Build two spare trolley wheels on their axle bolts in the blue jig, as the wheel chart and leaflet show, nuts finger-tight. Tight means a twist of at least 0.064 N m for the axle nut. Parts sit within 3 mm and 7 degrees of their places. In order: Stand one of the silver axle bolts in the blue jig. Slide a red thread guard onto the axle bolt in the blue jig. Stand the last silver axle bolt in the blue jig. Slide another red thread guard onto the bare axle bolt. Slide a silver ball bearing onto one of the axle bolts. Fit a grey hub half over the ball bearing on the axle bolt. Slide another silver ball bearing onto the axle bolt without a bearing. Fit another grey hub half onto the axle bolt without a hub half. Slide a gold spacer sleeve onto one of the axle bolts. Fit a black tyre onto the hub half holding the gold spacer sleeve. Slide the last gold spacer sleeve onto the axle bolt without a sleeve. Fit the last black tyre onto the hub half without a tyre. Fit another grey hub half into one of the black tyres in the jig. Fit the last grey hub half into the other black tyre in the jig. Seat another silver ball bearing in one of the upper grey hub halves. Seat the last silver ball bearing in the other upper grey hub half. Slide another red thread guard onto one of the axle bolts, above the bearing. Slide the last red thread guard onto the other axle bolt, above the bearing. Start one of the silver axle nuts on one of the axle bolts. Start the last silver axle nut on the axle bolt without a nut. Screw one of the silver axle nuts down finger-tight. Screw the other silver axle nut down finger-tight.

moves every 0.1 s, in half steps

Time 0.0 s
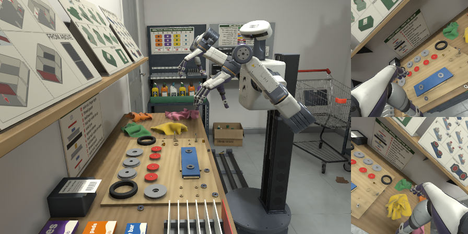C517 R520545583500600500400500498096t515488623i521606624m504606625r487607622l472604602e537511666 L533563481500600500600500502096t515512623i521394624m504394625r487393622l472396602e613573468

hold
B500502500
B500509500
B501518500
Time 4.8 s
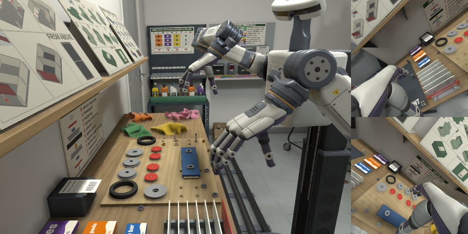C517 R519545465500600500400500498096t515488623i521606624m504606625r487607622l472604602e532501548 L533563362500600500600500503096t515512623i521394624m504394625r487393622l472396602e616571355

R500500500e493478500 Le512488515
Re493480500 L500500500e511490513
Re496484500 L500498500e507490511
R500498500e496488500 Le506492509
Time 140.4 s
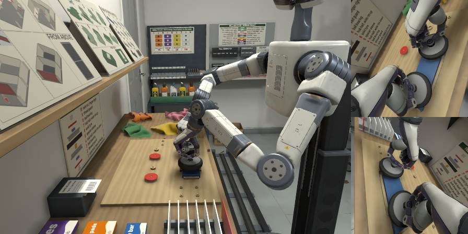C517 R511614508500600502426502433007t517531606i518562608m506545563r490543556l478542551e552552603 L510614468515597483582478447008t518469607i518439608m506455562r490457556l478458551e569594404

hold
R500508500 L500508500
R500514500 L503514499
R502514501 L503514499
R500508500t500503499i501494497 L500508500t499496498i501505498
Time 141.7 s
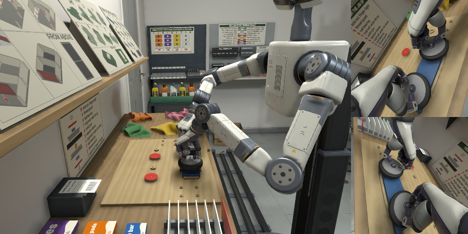C517 R511614508500600500425500433008t517530607i518563608m506543572r490540564l479539558e553553603 L510615469507599492584490447016t517474607i517430608m506457569r490459560l478460555e576596401

Rt500502500i500498500 L504494500517502515500i500505500m500500505r500501506l501501505
Rt500501500i500498500 L500494500509502505500i500505500
Rt500502500 Lt500499500i501505500
Rt501500499i501497499l500500499 Li501505500
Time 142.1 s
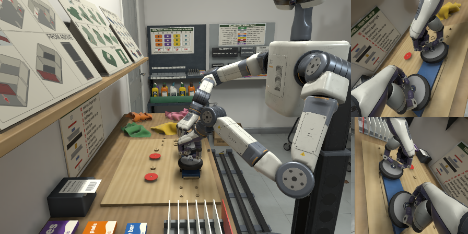C517 R511614508500600500426500433004t517533607i518560608m506543574r490540566l479539560e553553603 L511614469501600500584499445007t518469606i518436608m506457574r490460566l479461559e580597398

R500502500t500501500i500500499 Lt500499500
Lt500497500
R500506500i500501500 L500502500t500499499i500502499
R500508500 Lt500498500i499500500
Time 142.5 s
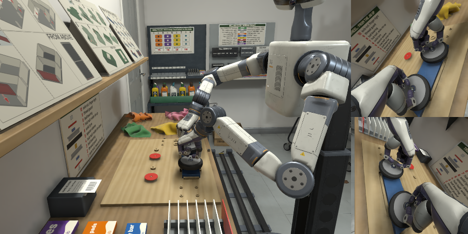C517 R511615508500600500426500433003t517534607i518560607m506544574r490540566l478539559e553553603 L511614469501600500584499445003t518467606i518440608m506457574r490460566l479461559e580597398

R500508500 L500506500t500500499i500502499
R503504499l500500501 L500508500t500499500i500499500
R502504501i499500501
R502502501 L503504499t500500501
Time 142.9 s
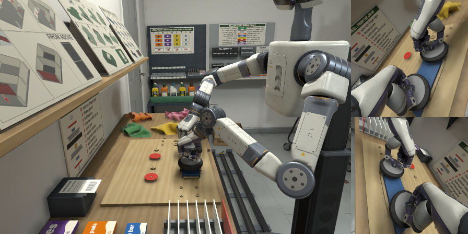C517 R511616508500600500426500433003t517534607i519560607m506544574r490540566l478539560e553553603 L511615469501600500584499445003t518466606i518440607m506457574r490460566l479461559e580597398

R498502503
R498502503 L502504501
R497504501 L499504502
L498504503
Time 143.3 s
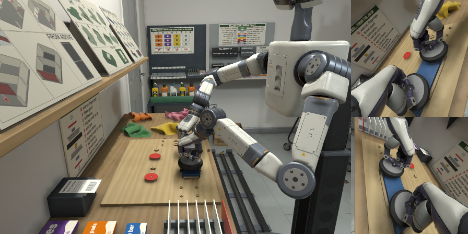C517 R511616509500600500426500433003t517534607i518560608m506544574r490540566l478539560e554553603 L511616469501600500584499445003t518466606i518439607m506457574r490460566l479461559e581597398

R499504497 L497502501
R501502498
L499502497
L501502498
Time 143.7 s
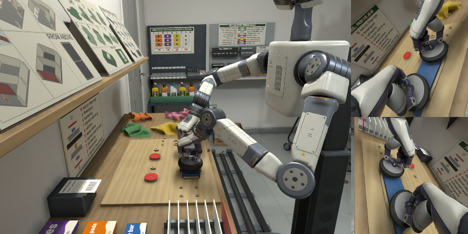C517 R511616508500600500426500433003t517534607i518560608m506544574r490540566l478539560e553554603 L511616469501600500584499445003t518466606i518439607m506457574r490460566l479461559e581597398

hold
hold
Rt501499500
hold
R500502500i500501500
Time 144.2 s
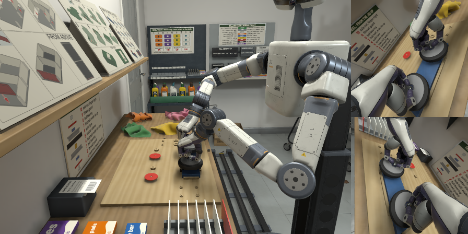C517 R511616508500600500426500433003t518534606i518560608m506544574r490540566l478539560e553554603 L511616469501600500584499445003t518466606i518439607m506457574r490460566l479461559e581597398

R500496500t500492501i499508500 L500494500t500507501i499494500
R500486500t500490502i499509500 L498484499
R493468500t499492500i499508500 L492468498
R483452497500502500500t500499499i500501500 L483452494500502500500t500501499
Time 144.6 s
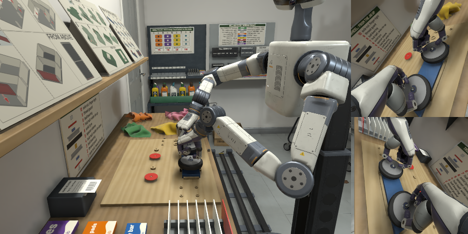C517 R510613508500600500426500433017t518525607i517569608m506544574r490540566l478539560e553553603 L510612469501600500584499445012t517473607i517434608m506457574r490460566l479461559e580597398

R462448493t499502499e477468491 L462448489500504500500t500500499
R439456488500504500500i500498500 L437456480500504500500
R412470486500506500500 L412472472500506500500
R394486482500506500500t500501500 L395488464500506500500
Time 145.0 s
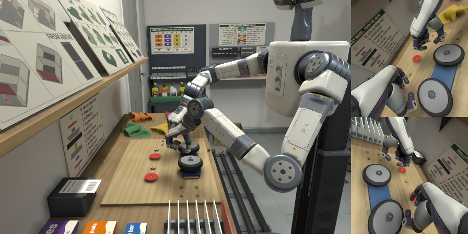C517 R498605506500600500424500435014t517527607i517567608m506544574r490540566l478539560e548548600 L497605465501600499582499442012t518473606i517433608m506457574r490460566l479461559e570592398

R386498479500506500500 L386498460500506500500
R388506480500506500500e457496441 L389506463500504500500
R403518483e465502446 L405518468502506501500
R426536487499506502500e476512455 L426538476
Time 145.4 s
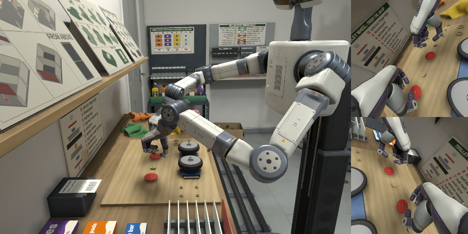C517 R477607502501600500422501438013t517527607i517567608m506544574r490540566l478539560e540547589 L477607458502600500579499439012t518473606i517433608m506457574r490460566l479461559e561585400

R454550491 L452550482501504503500
R476552497 L475552492
R491540499 L490540496499502502500
R498522499 L499524502
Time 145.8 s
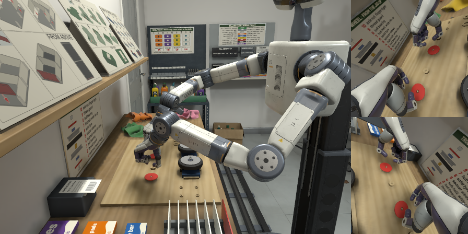C517 R472616502501600500421500439013t517527607i517567608m506544574r490540566l478539560e538551584 L472615456501600500578499438012t518473606i517433608m506457574r490460566l479461559e559585402

R500510500 L502510501
hold
hold
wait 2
Rt501497504i500504506m500500505
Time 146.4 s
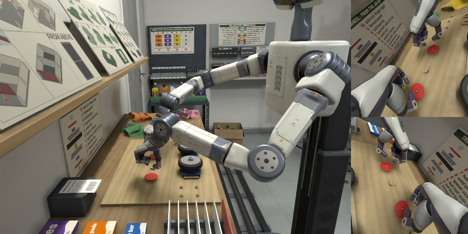C517 R472616502500600500421500439013t517527607i517567608m506544574r490540566l478539560e538552583 L472616456501600500578499438012t518473606i517433608m506457574r490460566l479461559e560586403

Rt501487513i500516515m499505523
Rt500473517i504529516m498528543
Rt498467511i506531508m498552542
Rt499476503i505518502m501554525
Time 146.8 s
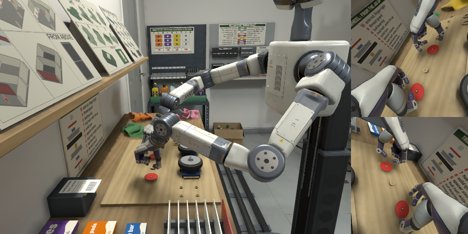C517 R473616502500600500421500439067t517501624i520597625m503570618r490540566l478539560e538552583 L472616456501600500578499438012t518473606i517433608m506457574r490460566l479461559e560586402

Rt498488499i503506500m503533506
Rt499495499i502503499m502515500
Rm501506500
hold
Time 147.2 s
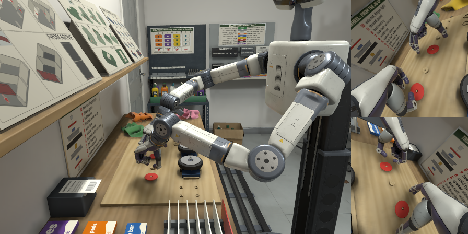C517 R473616502500600500421500439096t515489623i524605624m506605625r490540566l478539560e538552583 L472616456501600500578499438012t518473606i517433608m506457574r490460566l479461559e560586402

Ri500501500
Lt500501502i500498504m500500502
Lt500509511i499489513m499498516
Lt500521517i501475517m498481539
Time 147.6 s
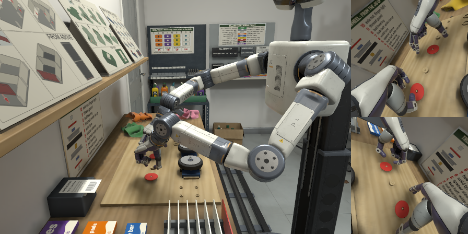C517 R472616502500600500421500439096t515488623i524606624m506606625r490540566l478539560e538552583 L472616456501600500578499438017t518475610i517429614m506457579r490460566l479461559e560586402

Lt499533514i505467511m499457546
Lt500530505i504475502m500447531
Lt498517499i505489499m502460512
Lt498507498i503497499m502476501
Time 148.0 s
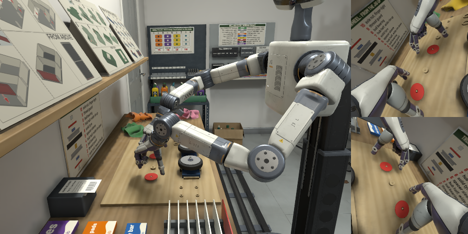C517 R472616502500600500421500439096t515488623i524606624m506606625r490540566l478539560e538552583 L472616456501600500578499438096t516511623i522397625m506401626r490460566l479461559e560586402

hold
hold
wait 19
R500506500500502500500t500504501i500498501m500498500 L500506500t500496501i500502500m500502499
R502512501t500517501i500488501m500488500 L500512500t500483502i500512501m500512500
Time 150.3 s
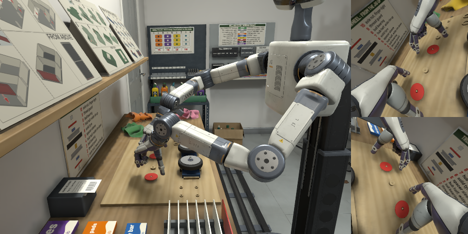C517 R472617502500600500420500440096t515489623i524606624m506606625r490540566l478539560e538552583 L472616456501600500578499438096t515511623i523397625m506394625r490460566l479461559e560586403

R502516501 L500518500m500512500
R499518502502500501500t500512500i500488500m500488500 L500520500t500487500i501507499m500512500
R499520502t499505500i500496500m500490500 L500522500t500498500i501507499m500510500
R500522500i500495500m500495500 L500524500t500497500i500502500m500505500
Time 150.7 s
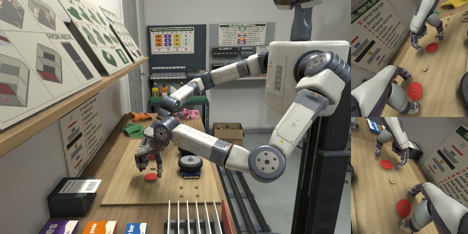C517 R473620502500600500420500440070t515506624i524591625m506590625r490540566l478539560e539554583 L472620456501600500578499438070t515495625i524410626m506410625r490460566l479461559e561587403

R500522500i500501500m499500500 L500524500i500504500m500504500
R500522500t500506500i500498500m500500499r500500499l501500499 L500522500t500495500i500499500m499500500
R500514500t501500500i500497500m500497500r501500500l501500500 L500514500t500499500i500502500m500501500
Rt501503500i500497500m500497500r500500499l500500499 Lt500498500i500501500m500502500
